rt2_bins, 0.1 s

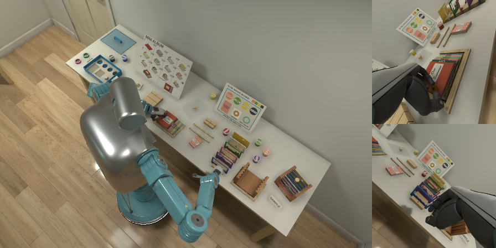R 328 -361 972, 0 0 -100, 95 30 0, 11, tips 15 33 125, 22 60 126, 4 60 125. L 308 196 830, 0 -1 -100, -96 27 0, 10, tips 18 -29 106, 18 -64 108, 7 -44 74. Base. Camera -90 -664 2438, 28 40 -87, 82 -57 1

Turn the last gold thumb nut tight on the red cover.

0 128 128 128 128 128 128 224 128 128 128 128 128 128 128 128 128 127 128 128 129 128 169 229 128 128 128 128 128 128 128 128 128 128 128 128
